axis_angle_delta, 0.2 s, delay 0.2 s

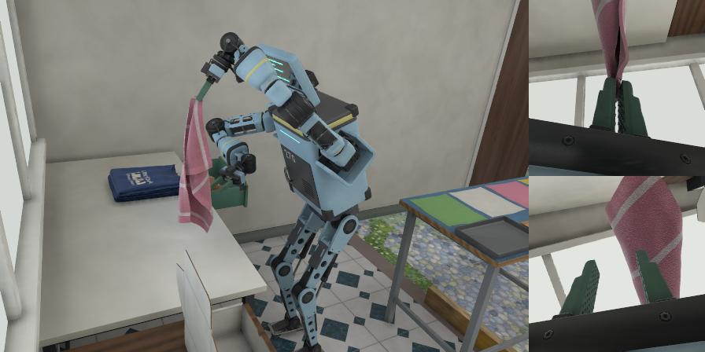R 451 -46 991, 87 42 -25, -43 90 1, 42. L 565 87 1412, 56 -1 -83, 30 93 19, 5. Base. Camera 1002 1477 1769, -41 -82 -40, -90 43 6

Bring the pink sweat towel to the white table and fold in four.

right position: -0.8 2.0 -1.7; rotation: 0.33 -0.86 0.38 6.5
left position: 0.4 -0.1 0.0; rotation: -0.56 -0.02 0.83 13.8; gripper: 0.7
base: 0.0 0.0 0.0
